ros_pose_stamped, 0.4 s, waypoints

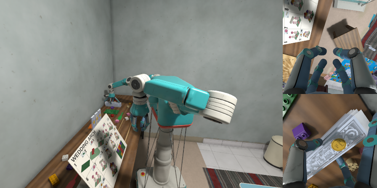R 516 -619 49, 1 0 -100, -25 -97 0, 42, tips 0 -28 123, 94 0 111, 0 27 124, -96 0 109. L 285 411 360, 0 0 -100, -62 -78 0, 23, tips 0 18 123, 18 0 123, 0 -18 123, -18 0 123. Base. Camera 348 931 710, -12 -93 -33, -99 12 3
right_pose: {position: {x: 0.5156, y: -0.6195, z: 0.0489}, orientation: {x: -0.992, y: 0.124, z: -0.004, w: 0.002}}
right_gripper: {position: 0.0422}
right_thumb: {thumb_x: 0.0000, thumb_y: -0.0282, thumb_z: 0.1235}
right_index: {index_x: 0.0941, index_y: 0.0000, index_z: 0.1105}
right_middle: {middle_x: 0.0000, middle_y: 0.0274, middle_z: 0.1235}
right_ring: {ring_x: -0.0955, ring_y: 0.0000, ring_z: 0.1091}
left_pose: {position: {x: 0.2851, y: 0.4111, z: 0.3601}, orientation: {x: -0.945, y: 0.328, z: 0.000, w: 0.002}}
left_gripper: {position: 0.0232}
left_thumb: {thumb_x: 0.0000, thumb_y: 0.0184, thumb_z: 0.1229}
left_index: {index_x: 0.0182, index_y: 0.0000, index_z: 0.1234}
left_middle: {middle_x: 0.0000, middle_y: -0.0182, middle_z: 0.1232}
left_ring: {ring_x: -0.0182, ring_y: 0.0000, ring_z: 0.1232}
base: {forward: 0.0000, left: 0.0000, turn_left: 0.000}

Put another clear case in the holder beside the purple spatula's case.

right_pose: {position: {x: 0.4855, y: -0.6116, z: 0.0497}, orientation: {x: -0.992, y: 0.124, z: -0.003, w: 0.001}}
right_gripper: {position: 0.0271}
right_thumb: {thumb_x: 0.0000, thumb_y: -0.0266, thumb_z: 0.1230}
right_index: {index_x: 0.0937, index_y: 0.0000, index_z: 0.1110}
right_middle: {middle_x: 0.0000, middle_y: 0.0254, middle_z: 0.1223}
right_ring: {ring_x: -0.0905, ring_y: 0.0000, ring_z: 0.1135}
left_gripper: {position: 0.0230}
left_thumb: {thumb_x: 0.0000, thumb_y: 0.0186, thumb_z: 0.1230}
left_index: {index_x: 0.0178, index_y: 0.0000, index_z: 0.1236}
left_middle: {middle_x: 0.0000, middle_y: -0.0179, middle_z: 0.1234}
left_ring: {ring_x: -0.0179, ring_y: 0.0000, ring_z: 0.1234}
